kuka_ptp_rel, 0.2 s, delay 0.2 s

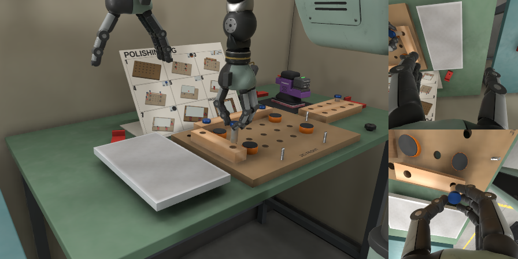R joints 92 -5 -108 106 -72 -4 -8, 347 85 127, 1 0 -100, -87 -49 -1, 23, tips 0 -19 146, 23 13 146, 0 22 148, -23 13 146. L joints 138 67 -128 134 -83 17 62, 379 333 300, -1 0 -100, 0 100 0, 126, tips 0 76 145, 23 -74 147, 0 -74 147, -23 -74 147. Torso joints 871. Base. Camera -309 541 405, 83 -43 -36, -46 -89 0

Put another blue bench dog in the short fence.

R: PTP_REL {A1 0.00, A2 -0.19, A3 0.05, A4 -0.08, A5 -0.06, A6 0.04, A7 0.11}
R: GRIP(8.1)
R: SET_middle({middle_x 0.0, middle_y -1.2, middle_z -0.2})
L: PTP_REL {A1 0.03, A2 0.08, A3 -0.02, A4 0.01, A5 -0.04, A6 -0.02, A7 -0.07}
